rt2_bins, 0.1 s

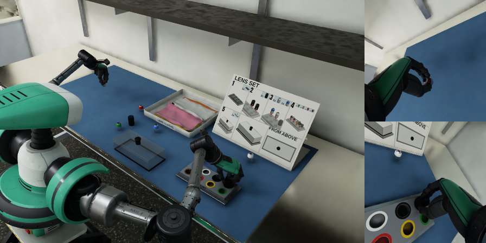R 533 -423 54, 4 -2 -100, 71 -70 5, 22, tips 15 27 124, 24 64 125, 7 65 125, -10 43 56, -22 42 51. L 655 513 119, 4 3 -100, -88 -47 -5, 17, tips 15 -30 124, 23 -60 125, 7 -63 126, -10 -43 56, -22 -42 51. Base. Camera -241 -873 906, 62 55 -55, 66 -75 0

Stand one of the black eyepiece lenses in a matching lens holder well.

0 128 128 128 128 128 128 193 128 128 128 128 129 127 128 130 128 128 128 128 128 128 128 128 128 128 128 128 128 250 128 128 128 128 128 128 128 128 128 128 128 128 128 128 128 128 128 128
